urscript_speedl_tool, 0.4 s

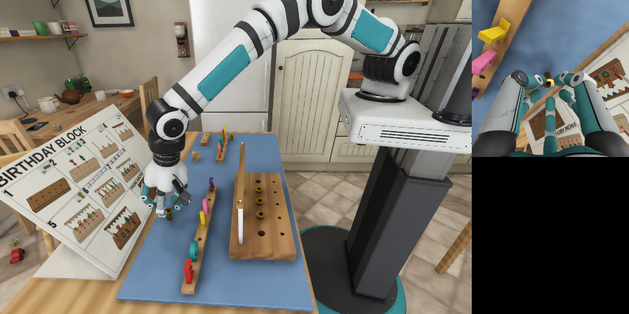R -194 407 446, -20 98 7, -93 -21 30, 32, tips 0 -24 146, 23 -8 146, 15 19 146, -14 20 147, -23 -8 147. Base. Camera 473, -1 51 86, 100 2 0

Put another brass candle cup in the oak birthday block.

speedl(in_tool([-0.003, -0.001, 0.004, 0.00, 0.00, 0.00]), a=5)
rq_move(202)
set_thumb([0.000, 0.000, 0.000])
set_index([0.000, 0.000, 0.000])
set_middle([0.000, 0.000, 0.000])
set_ring([0.000, 0.000, 0.000])
set_little([0.000, 0.000, 0.000])
set_base([0.000, 0.000, 0.000])
